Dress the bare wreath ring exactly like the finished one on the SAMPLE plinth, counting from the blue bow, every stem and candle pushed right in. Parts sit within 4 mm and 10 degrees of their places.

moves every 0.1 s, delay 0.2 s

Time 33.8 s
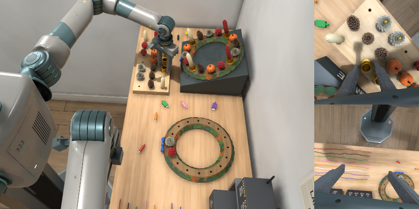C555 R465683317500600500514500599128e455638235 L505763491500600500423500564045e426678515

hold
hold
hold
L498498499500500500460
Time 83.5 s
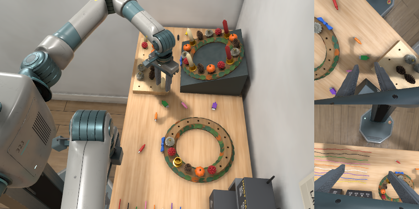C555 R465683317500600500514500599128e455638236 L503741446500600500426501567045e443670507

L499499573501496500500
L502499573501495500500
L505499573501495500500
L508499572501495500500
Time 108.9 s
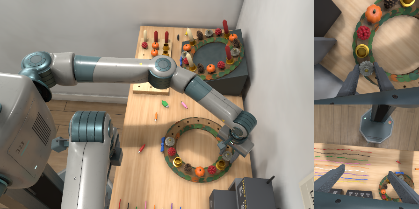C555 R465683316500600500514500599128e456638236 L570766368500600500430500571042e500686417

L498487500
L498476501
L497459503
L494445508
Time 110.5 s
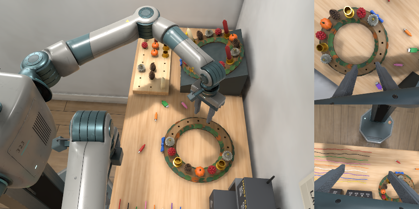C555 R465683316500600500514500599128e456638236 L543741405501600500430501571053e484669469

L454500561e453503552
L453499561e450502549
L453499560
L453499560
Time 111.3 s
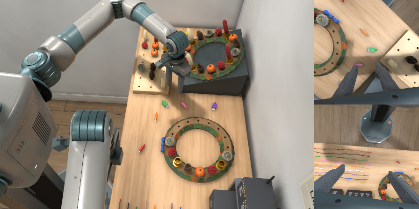C555 R465683317500600500514500599128e456638236 L514741444501600499430501571053e451672503

L454500560
L455501558
L462505549
L470509537
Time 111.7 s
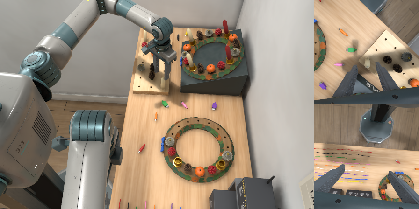C555 R465683317500600500514500599128e456638236 L500741463501600499430501571053e431676514

L481508522
hold
L496501503
hold
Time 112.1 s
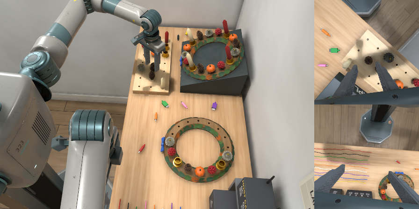C555 R465683317500600500514500599128e456638235 L491743476501600499430501571053e415679518

hold
hold
L499514500500500500494
L499529500
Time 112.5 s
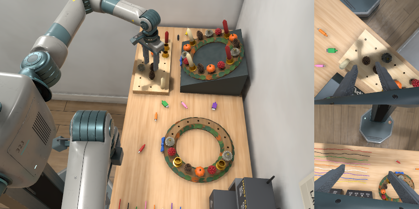C555 R465683317500600500514500599128e456638235 L489744478500600500430500571053e414679518

L499542499
L499545499
L499540499
L499531499
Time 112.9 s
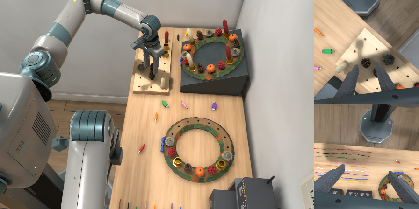C555 R465683317500600500514500599128e456638236 L489753478500600500430500571047e414680518

L498521499
L499513499
hold
L499502499
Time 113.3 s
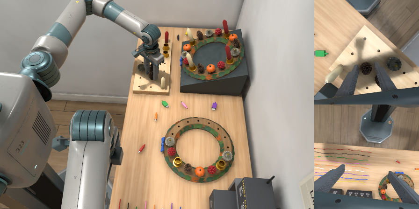C555 R465683317500600500514500599128e456638236 L489764478500600500430500571047e415681518

hold
hold
hold
hold
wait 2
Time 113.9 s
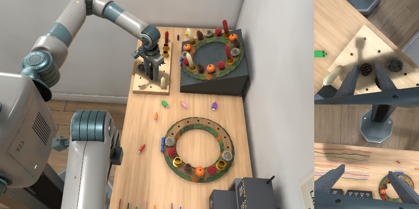C555 R465683317500600500514500599128e456638236 L489765478500600500430500571047e415681518

L500498498
hold
hold
L499499499
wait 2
L499499499500500500494
hold
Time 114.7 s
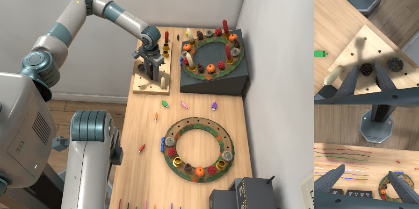C555 R465683317500600500514500599128e456638236 L489765478500600500430500571047e416681518

L499499499500500500494
hold
L499498499501500500494
hold
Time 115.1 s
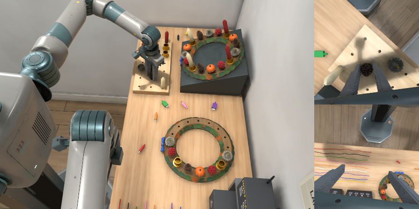C555 R465683317500600500514500599128e456638236 L489765478500600500430500571035e416681518

L499498499500500500494
hold
hold
hold
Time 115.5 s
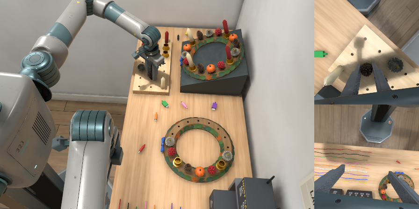C555 R465683317500600500514500599128e456638236 L489765478500600500430500571032e416681518

L499483499
L499465499
L501446497
L503436494
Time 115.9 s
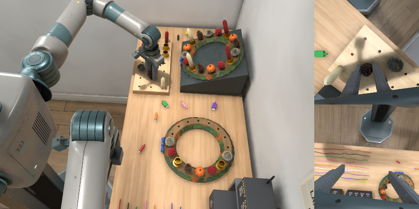C555 R465683317500600500514500599128e456638236 L489765478500600500430500571031e416681518

L512438483
Re501501500 L523446471501499501500e540487490
L534459458e556483483
L541470451501498500500
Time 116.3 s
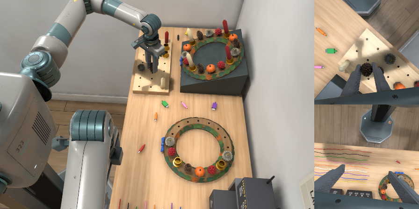C555 R465683317500600500514500599128e456638235 L491747476501600499430501571031e416679518

L544481446500498500500
L545488444500497499500
L546493443
L546496443500498499500
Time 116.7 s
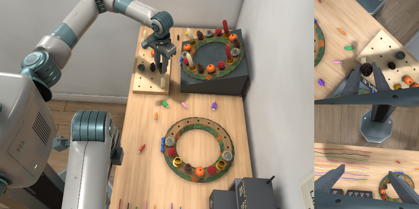C555 R466683317500600500514500599128e456638236 L503736463499600500428499570031e434674512

L547498443500498499500e561487458
L547498442500498499500e559490455
L547498442500498499500e556490452
L546498442500497499500
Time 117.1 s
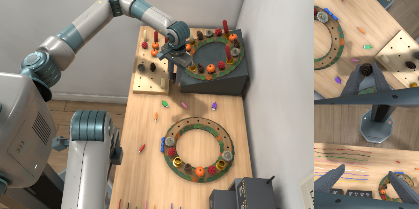C555 R465683317500600500514500599128e456638236 L516734447499600500427499568031e454670501

L546499443
L546499443500498499500
L547499443499498499500
L547499443500498499500
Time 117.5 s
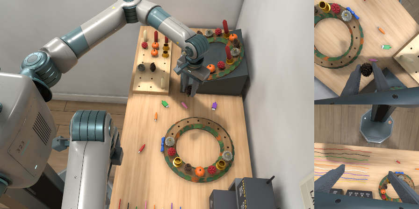C555 R465683317500600500514500599128e456638236 L533734427499600501425499566031e471667485

L547498443500497499500
L546499443
L546500443500498499500
L546502444500498498500
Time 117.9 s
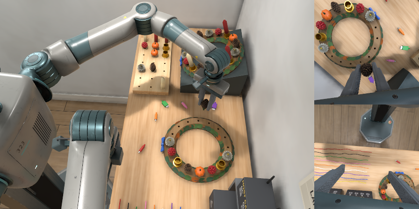C555 R465683317500600500514500599128e456638236 L548734409499600500423499564031e485667466

L546507445500498498500
L543514448500498498500
L534522458
L523525471
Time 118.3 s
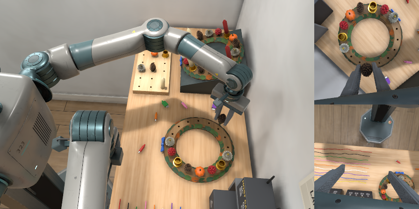C555 R465683316500600500514500599128e455638236 L563735392499600500422499562031e495668443

L512521486
hold
hold
hold
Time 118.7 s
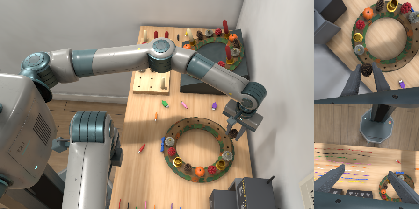C555 R465683316500600500514500599128e455638236 L572742380499600500421499561031e499673425

hold
hold
hold
hold
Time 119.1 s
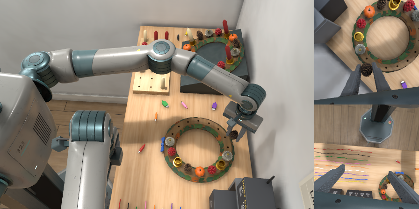C555 R465683316500600500514500599128e455638236 L573744380500600500421500561031e499674424

L498499501
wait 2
L498510500
L498522500
L498532500
L498535500
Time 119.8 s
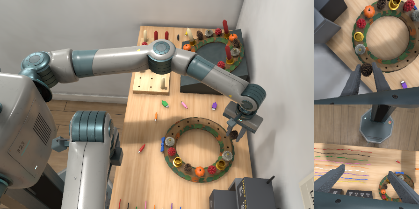C555 R465683316500600500514500599128e455638236 L573744380500600500421500561031e499674424

L498532500
L498526500
L498521500
L498516501
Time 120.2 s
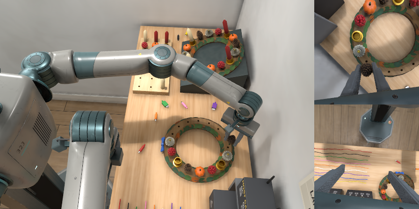C555 R465683316500600500514500599128e455638236 L573755380500600500421500561031e500680424

hold
hold
L498501500
hold
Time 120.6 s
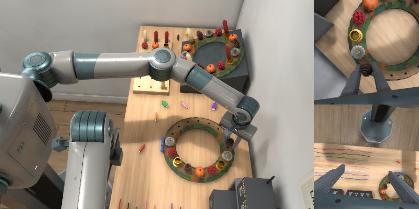C555 R465683316500600500514500599128e455638236 L573761380500600500421500561031e499683424

hold
hold
L498504500
L498509500
L498513500
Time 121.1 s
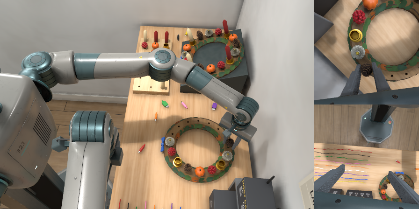C555 R465683316500600500514500599128e455638236 L573761380500600500421500561031e499683424

L499512501
hold
L499503501
hold
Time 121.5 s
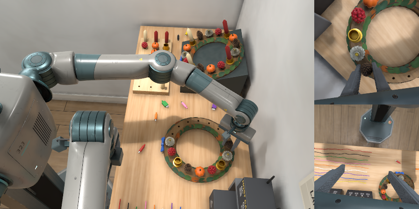C555 R465683316500600500514500599128e455638236 L573765380500600500421500561031e499685423

hold
hold
L498501501500500500520
L498499501
hold
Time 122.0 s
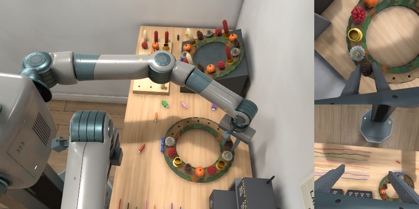C555 R465683316500600500514500599128e455638236 L573765380500600500421500561031e499686423

L499495500
L498487500
L498477500
L498459501e501476499
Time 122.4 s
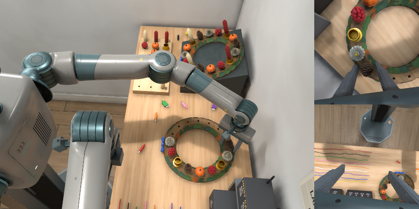C555 R465683316500600500514500599128e455638236 L573765380500600500421500561051e499686423

L495445503
L484443513
L470451525
L457466538500501500500
